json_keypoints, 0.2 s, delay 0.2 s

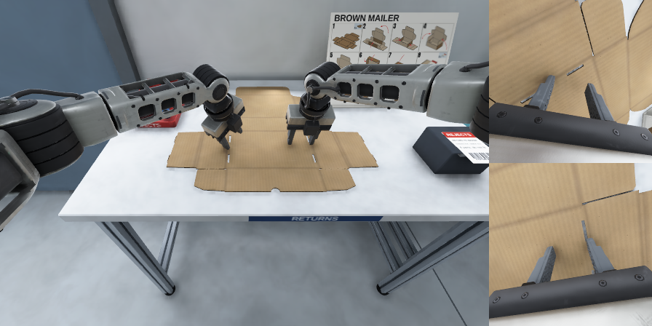R 618 -165 817, 25 0 -97, 0 -100 0, 53. L 616 37 828, 34 -16 -93, 73 -58 37, 52. Base. Head 0 45. Camera 121 0 1221, 70 0 -71, 0 -100 0
{"right": {"points": [587.7, -165.0, 933.4, 617.7, -128.5, 817.2, 617.4, -201.4, 817.1]}, "left": {"points": [574.8, 56.1, 939.3, 641.7, 16.0, 841.3, 589.4, 57.2, 814.9]}, "base": [0.0, 0.0, 0.000], "head": [0.002, 0.789]}

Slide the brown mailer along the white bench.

{"right": {"points": [527.3, -137.8, 931.5, 552.8, -101.8, 814.1, 552.4, -174.5, 814.2]}, "left": {"points": [522.8, 85.4, 937.4, 583.0, 47.3, 834.2, 521.5, 78.8, 812.2]}, "base": [-0.1, 0.0, 0.000]}
